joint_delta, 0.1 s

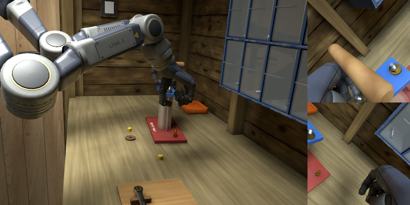R joints 22 55 -56 76 34 -74 21, 619 -94 153, -3 3 -100, 97 25 -3, 10, tips 17 29 107, 17 65 108, 6 43 74, -10 40 66, -21 39 59. L joints -35 60 63 74 -32 -73 -36, 642 159 159, 0 0 -100, -99 15 0, 2, tips 18 -34 106, 18 -57 108, 6 -44 71, -9 -40 63, -21 -40 57. Torso joints 622. Base. Camera 429 -817 377, 17 95 -27, 99 -16 5

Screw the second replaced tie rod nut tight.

R500500500500500500500499t500500500i500500500m500500500l500500500 L505501501498510494487499t500501500i500499500m500500501r500500500l500500501 B500500500
